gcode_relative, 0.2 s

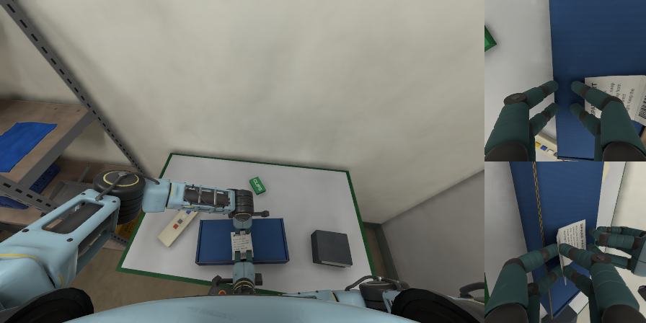R 240 -3 110, 69 1 -72, 72 1 69, 0, tips 18 -13 126, 19 -2 127, -19 3 129, -19 -7 130. L 362 -1 96, 9 0 -100, -100 -1 -9, 17, tips 18 15 131, 19 -18 131, -19 -17 131, -19 16 131. Base. Head 0 53. Camera 124 0 818, 60 0 -80, 0 -100 0

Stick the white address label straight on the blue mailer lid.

T1 G91 G1 X3.0 Y0.1 Z7.9 A0.1 B-1.9 C0.2 S0.0
T1 M100 (index) 0.0 1.2 1.3
T2 G91 G1 X0.0 Y0.0 Z0.0 A0.0 B0.0 C0.0 S20.6
T2 M100 (thumb) 0.3 1.1 0.0
T2 M100 (ring) 0.0 1.3 0.6
